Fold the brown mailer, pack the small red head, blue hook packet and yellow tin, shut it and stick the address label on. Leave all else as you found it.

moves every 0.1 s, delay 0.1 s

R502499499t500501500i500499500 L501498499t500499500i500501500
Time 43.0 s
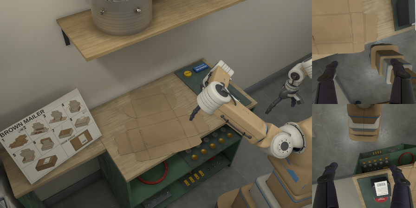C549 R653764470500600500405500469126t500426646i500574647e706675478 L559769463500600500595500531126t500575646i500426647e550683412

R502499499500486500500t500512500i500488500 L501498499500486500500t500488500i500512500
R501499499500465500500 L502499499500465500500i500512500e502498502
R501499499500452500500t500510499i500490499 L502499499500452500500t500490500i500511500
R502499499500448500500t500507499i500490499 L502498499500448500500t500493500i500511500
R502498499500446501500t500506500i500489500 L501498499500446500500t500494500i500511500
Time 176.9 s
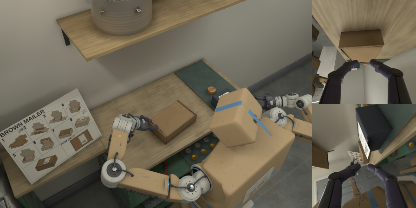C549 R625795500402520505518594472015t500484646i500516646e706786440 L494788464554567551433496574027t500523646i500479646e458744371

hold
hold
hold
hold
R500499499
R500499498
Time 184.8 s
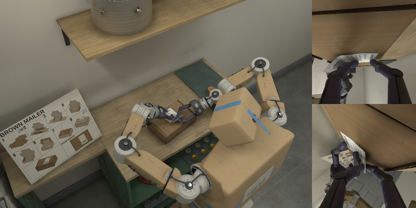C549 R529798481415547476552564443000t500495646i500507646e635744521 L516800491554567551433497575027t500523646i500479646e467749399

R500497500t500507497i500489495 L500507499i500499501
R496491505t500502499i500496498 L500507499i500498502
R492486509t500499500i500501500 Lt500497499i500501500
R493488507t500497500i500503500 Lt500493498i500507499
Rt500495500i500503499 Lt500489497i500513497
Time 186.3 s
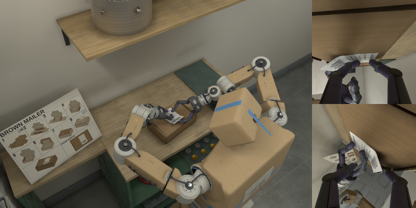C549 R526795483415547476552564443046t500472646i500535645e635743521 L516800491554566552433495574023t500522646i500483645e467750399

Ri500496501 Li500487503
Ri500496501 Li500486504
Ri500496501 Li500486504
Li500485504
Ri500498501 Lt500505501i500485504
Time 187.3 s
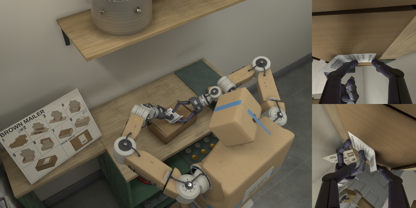C549 R528795482415547476552564443040t500472646i500528648e636742521 L516800492554566552433496574034t500527647i500476646e467749399

R513495492i500500499e510498500 Lt500497499i500490502
R507496495e504499500 Lt500497499i500496502
Lt500497499i500502501
Ri500499499 Li500504501
Lt500499500i500507501
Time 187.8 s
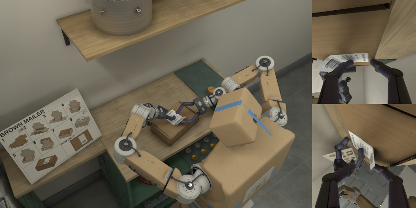C549 R532794480415547476552564443040t500472646i500529647e639741520 L517800491555566551433498574040t500523646i500466648e467749399

Li500509500
R499499500 Li500511500
Li500512499
Li500514499
Li500515498
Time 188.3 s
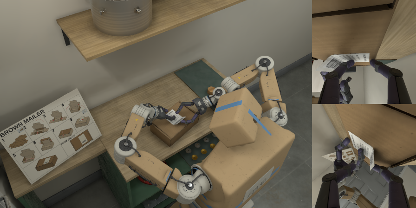C549 R532794480415547476552564443039t500472646i500527646e639741520 L517800491556566551434498575037t500523646i500469648e467750400

Li500517498
Li500518497
R501500498 Li500520496
R505500497 Li500520496
R509499495 Li500518496
R512498494 Li500511497
R510498495 Lt500503501i500504499
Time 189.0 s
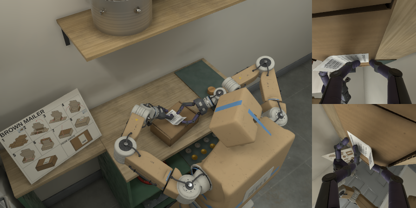C549 R534794479415547476552564443039t500472646i500527646e640742520 L517800491555566552434497575017t500520645i500486645e467750400

R505498497 Li500492502
Lt500505502i500489503
Li500489503
Lt500506502i500488503
Li500488503
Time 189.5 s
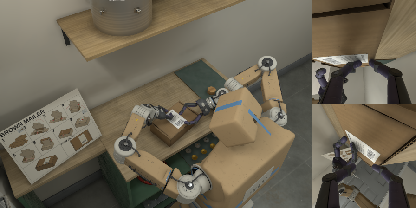C549 R536794478415547476552564443039t500472646i500527646e643741520 L517800492554566552433495575017t500520645i500486645e467750399

R502498501 L499506497t500507502i500487503
R514491514498500496500 L501500497i500486503
R527483529495500491500 L504495494t500508502i500486503
R535481537494500489500e544490488 L516492485i500488503
R537484539494500489500e539494488 L525493476t500499500i500496501
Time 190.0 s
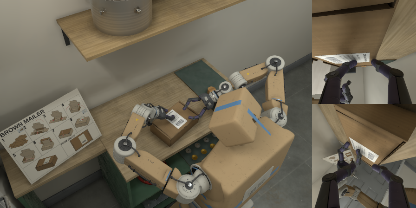C549 R544790487419552474556557440039t500472646i500528646e651740519 L518799490554567551433496574037t500527647i500473647e467749399

R536486539494500489500e530497489 L519499480t500496499i500505499
R536487539494500489500 L508505490i500507499
R536488540494500488500 L502508497t500497499i500506499
R533489537495501489500 L501506498
R521492521497500493500 L500506498
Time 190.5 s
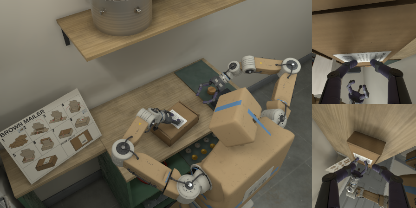C549 R563784507430564467565538435039t500472646i500528646e668738513 L525800484554567552433496574030t500523646i500476647e465750396

R508496507 L499507498i500502500
hold
L499506498
L500500498i500502500
L502494496
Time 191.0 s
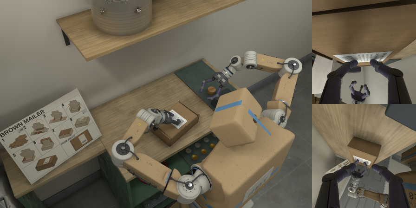C549 R567783511433566466567534434039t500472646i500528646e669737512 L525800484554567552433496574029t500523646i500477647e465750396

L507492491i500502500
L511492487
L509499489i500499500
L505505494i500499500
L501508498
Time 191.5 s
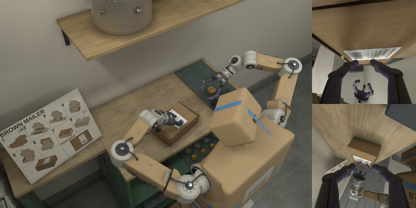C549 R567783511433566466567535434039t500472646i500528646e669737512 L528800480553567551433496574027t500522646i500478646e464750395

L501507498
L500505498
L500507498
L500507498499500500500
L499504497t500506501i500493501
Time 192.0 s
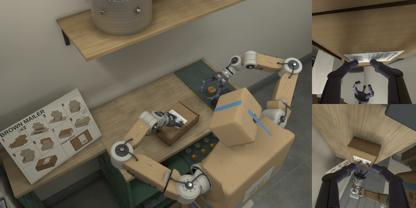C549 R567783511433566466567535434039t500472646i500528646e669737512 L529801480554566552433496574028t500523646i500478646e464751395

L493490491t500508500i500492501
L486476483t500508500i500490501e495484482
L478471474t500504500i500495500e492482470
L472479466t500499500i500499500
L469484463i500502500
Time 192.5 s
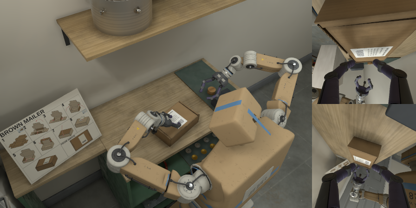C549 R567783511433566466567534434039t500472646i500528646e669737512 L522793472553567552433496574044t500530646i500470647e462746387

L469485463
L469485464
L469485464
L469485464
L470486466
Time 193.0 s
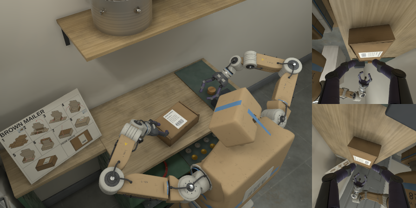C549 R567783511433566466567534434039t500472646i500528646e669737512 L503785451553567552433496574040t500529646i500472647e457746359

L481491478
hold
hold
hold
hold
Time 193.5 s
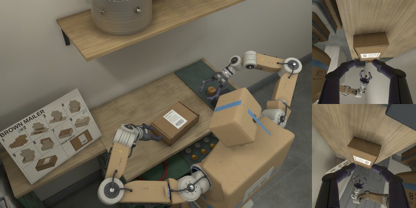C549 R567783511433566466567534434039t500472646i500528646e669737512 L498783446554567551433497574040t500529646i500472647e458746354

hold
R501498499
R501498498
hold
R501499499
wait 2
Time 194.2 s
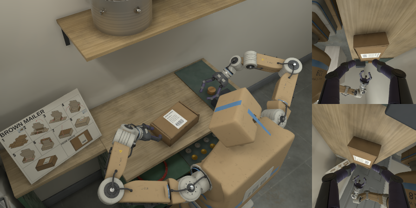C549 R567783511433566466567534434039t500472646i500528646e669737512 L498783446554567551433497574040t500529646i500472647e458746354

hold
hold
hold
hold
hold
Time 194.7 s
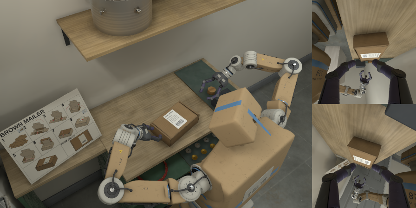C549 R567783511433566466567534434039t500472646i500528646e669737512 L498783446554567551433497574040t500529646i500472647e458746354

done
